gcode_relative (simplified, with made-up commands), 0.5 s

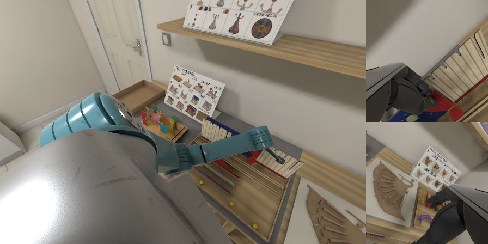R 395 -339 1074, 0 0 -100, 100 0 0, 96, tips 15 -12 123, 21 106 124, 4 106 125. L 555 227 931, 9 3 -100, -93 -34 -10, 0, tips 15 -41 124, 21 -55 125, 4 -55 125. Base. Head 60 45. Camera 74 70 1486, 35 61 -71, 87 -50 0

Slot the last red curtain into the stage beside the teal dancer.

T2 G91 G1 X-19.8 Y27.9 Z4.7
